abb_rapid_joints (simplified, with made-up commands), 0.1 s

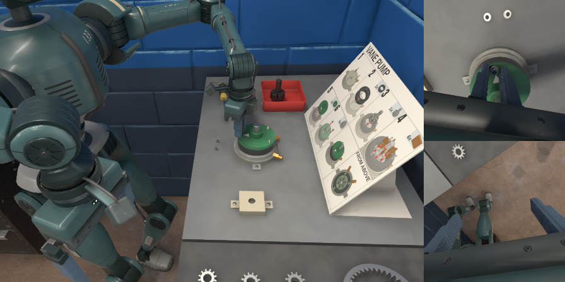R joints -25 129 31 116 -59 75 -139, 385 -287 245, 0 0 -100, 0 -100 0, 110. L joints 92 49 -103 108 88 -78 51, 439 211 80, 0 -1 -100, 12 99 -1, 17. Torso joints 428. Base. Camera 639 -440 636, -31 69 -66, 93 37 -6
T_ROB_R: MoveAbsJ [-25.3,128.6,30.8,116.0,-58.6,75.4,-139.4], v10, fine, tool0;
T_ROB_R: g_MoveTo 110.0;
T_ROB_L: MoveAbsJ [92.2,49.4,-103.1,107.6,88.0,-78.2,51.4], v10, fine, tool0;
T_ROB_L: g_MoveTo 17.3;
Set_torso [428.5];
Set_base [0.0,0.0,0.0];

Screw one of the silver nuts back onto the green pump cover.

T_ROB_R: MoveAbsJ [-25.1,128.6,30.9,115.9,-58.4,75.7,-139.5], v10, fine, tool0;
T_ROB_L: MoveAbsJ [92.9,49.4,-103.7,107.6,88.4,-78.1,80.1], v30, fine, tool0;
Set_torso [426.7];
